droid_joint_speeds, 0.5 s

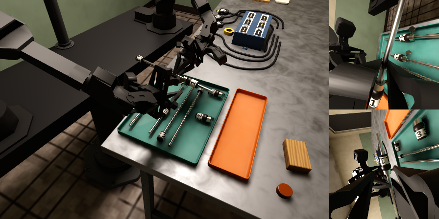R joints 25 29 91 90 53 152, 504 -85 161, 13 95 -30, 1 -30 -95, 38. L joints 38 38 68 61 57 5, 450 -16 141, -12 -83 -55, 1 55 -83, 9. Camera 754 -538 587, -39 58 -72, 82 57 2

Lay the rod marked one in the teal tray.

[0.00, 0.00, -0.25, -0.70, 0.00, -0.69, 0.43, 0.25, -0.19, 0.21, -0.96, -0.68, 1.53, 1.00]
